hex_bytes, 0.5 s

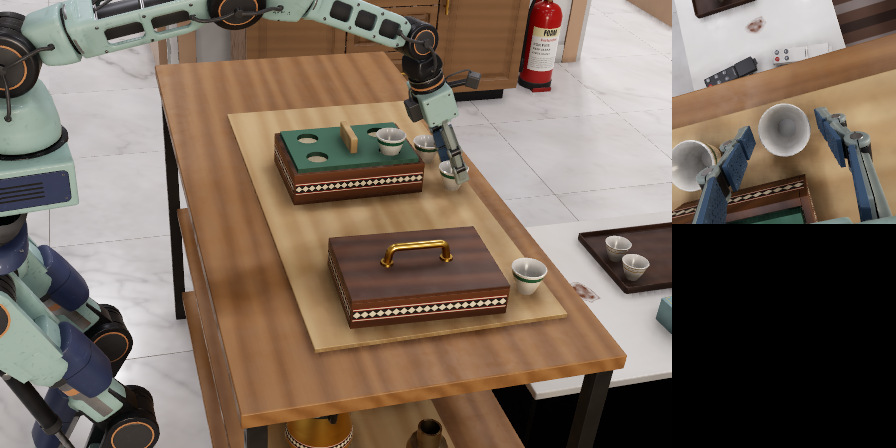R 262 834 1547, 36 93 9, 25 0 -97, 74. Base. Camera 897, 2 54 84, 100 -4 0

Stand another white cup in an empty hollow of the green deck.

7FA80A800800800800A2C800800800
